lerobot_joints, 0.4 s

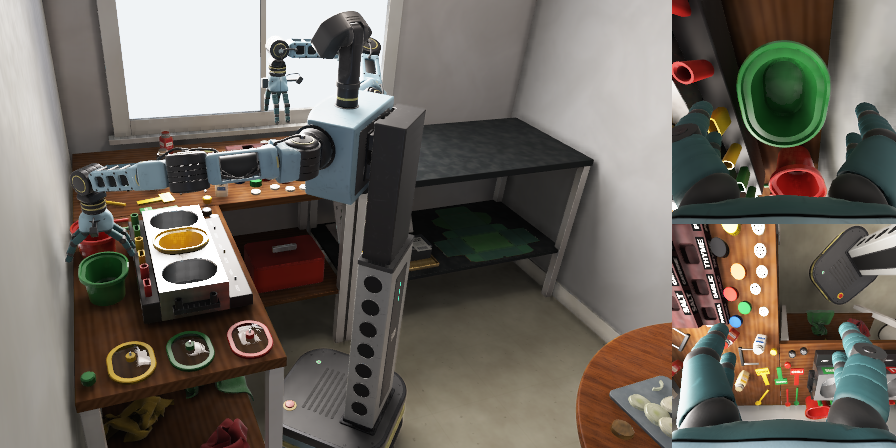R joints 140 63 -126 113 -67 92 88, 418 -281 341, 0 0 -100, -71 71 1, 112, tips 19 -66 131, 19 66 131, -19 66 131, -19 -66 131. L joints 93 52 -114 58 -77 73 43, 554 449 133, 0 0 -100, 77 64 0, 112, tips 19 79 123, 19 -79 123, -19 -79 123, -19 79 123. Torso joints 753. Base. Camera -499 1435 1013, 32 -81 -49, -92 -39 6
{"right_j1.pos": 140.3, "right_j2.pos": 63.1, "right_j3.pos": -126.0, "right_j4.pos": 112.7, "right_j5.pos": -66.7, "right_j6.pos": 91.7, "right_j7.pos": 87.9, "right_grip.pos": 100, "right_thumb_x.pos": 18.6, "right_thumb_y.pos": -65.9, "right_thumb_z.pos": 131.2, "right_index_x.pos": 18.6, "right_index_y.pos": 65.7, "right_index_z.pos": 131.2, "right_middle_x.pos": -18.6, "right_middle_y.pos": 65.7, "right_middle_z.pos": 131.2, "right_ring_x.pos": -18.6, "right_ring_y.pos": -65.7, "right_ring_z.pos": 131.2, "left_j1.pos": 92.6, "left_j2.pos": 52.3, "left_j3.pos": -113.6, "left_j4.pos": 57.8, "left_j5.pos": -76.9, "left_j6.pos": 72.6, "left_j7.pos": 42.8, "left_grip.pos": 100, "left_thumb_x.pos": 18.6, "left_thumb_y.pos": 78.9, "left_thumb_z.pos": 123.3, "left_index_x.pos": 18.6, "left_index_y.pos": -78.6, "left_index_z.pos": 123.2, "left_middle_x.pos": -18.6, "left_middle_y.pos": -79.0, "left_middle_z.pos": 122.9, "left_ring_x.pos": -18.6, "left_ring_y.pos": 79.4, "left_ring_z.pos": 123.3, "t1.pos": 753.1, "forward.pos": 0.0, "left.pos": 0.0, "turn_left.pos": 0.0}

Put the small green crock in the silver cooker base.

{"right_j1.pos": 140.2, "right_j2.pos": 63.0, "right_j3.pos": -126.0, "right_j4.pos": 112.6, "right_j5.pos": -66.7, "right_j6.pos": 91.7, "right_j7.pos": 87.9, "right_grip.pos": 100, "right_thumb_x.pos": 18.6, "right_thumb_y.pos": -65.8, "right_thumb_z.pos": 131.2, "right_index_x.pos": 18.6, "right_index_y.pos": 65.7, "right_index_z.pos": 131.2, "right_middle_x.pos": -18.6, "right_middle_y.pos": 65.7, "right_middle_z.pos": 131.2, "right_ring_x.pos": -18.6, "right_ring_y.pos": -65.7, "right_ring_z.pos": 131.2, "left_j1.pos": 91.3, "left_j2.pos": 51.7, "left_j3.pos": -113.6, "left_j4.pos": 56.9, "left_j5.pos": -76.7, "left_j6.pos": 71.8, "left_j7.pos": 42.8, "left_grip.pos": 100, "left_thumb_x.pos": 18.6, "left_thumb_y.pos": 79.1, "left_thumb_z.pos": 123.1, "left_index_x.pos": 18.6, "left_index_y.pos": -79.0, "left_index_z.pos": 123.0, "left_middle_x.pos": -18.6, "left_middle_y.pos": -79.2, "left_middle_z.pos": 123.1, "left_ring_x.pos": -18.6, "left_ring_y.pos": 79.2, "left_ring_z.pos": 122.8, "t1.pos": 753.1, "forward.pos": 0.0, "left.pos": 0.0, "turn_left.pos": 0.0}
